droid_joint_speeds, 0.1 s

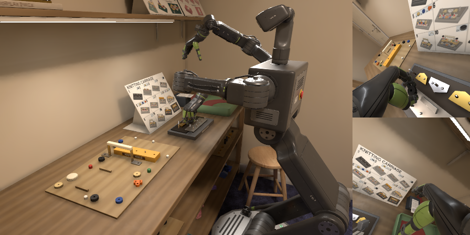R joints 112 36 -78 84 -102 92 -134, 562 -179 385, 0 0 -100, 100 0 0, 96, tips 15 -12 123, 21 106 124, 4 106 125, -13 107 122, -28 104 102. L joints 90 0 -105 87 74 -108 154, 451 7 67, 1 0 -100, -39 -92 0, 19, tips 15 -28 124, 24 -60 125, 6 -64 125, -10 -43 56, -22 -41 51. Torso joints 382. Base. Camera -220 1031 574, 56 -74 -37, -80 -59 -1

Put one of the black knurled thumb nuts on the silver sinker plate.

[0.00, 0.00, 0.00, 0.00, 0.00, 0.00, 0.00, 0.00, 0.000, 0.000, 0.000, 0.000, 0.000, 0.000, 0.000, 0.000, 0.000, 0.000, 0.000, 0.000, 0.000, 0.000, 0.000, -0.04, -0.01, -0.02, -0.03, -0.03, 0.02, 0.00, 0.96, 0.000, 0.000, 0.000, 0.000, 0.000, 0.000, 0.000, 0.000, 0.000, 0.000, 0.000, 0.000, 0.000, 0.000, 0.000, 0.000, 0.000, 0.000, 0.00]
